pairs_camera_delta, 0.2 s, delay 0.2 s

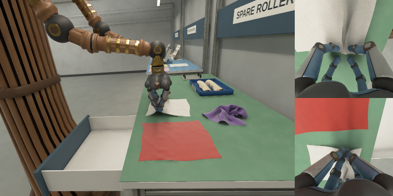R 62 50 773, 7 95 30, -63 -19 75, 6, tips 0 -6 182, 6 7 182, 2 20 174, -8 5 183. L 88 -6 1012, 7 92 39, -77 30 -56, 42, tips 0 31 177, 30 -1 177, 0 -30 176, -31 0 176. Base. Camera 1186, -7 -94 -34

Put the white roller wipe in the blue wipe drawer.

R: position x=+0 y=+0 z=+0 grip=-6 thumb thumb_x=+0 thumb_y=+18 thumb_z=-11 index index_x=-25 index_y=-7 index_z=-14 middle middle_x=-2 middle_y=-7 middle_z=-3 ring ring_x=+28 ring_y=-5 ring_z=-16 | L: position x=+0 y=+3 z=-3 rotation rx=+0.0 ry=+0.0 rz=-0.2 grip=-2 thumb thumb_x=+0 thumb_y=+0 thumb_z=+1 index index_x=+0 index_y=+1 index_z=+0 middle middle_x=+0 middle_y=+1 middle_z=+0 ring ring_x=+0 ring_y=+0 ring_z=+0
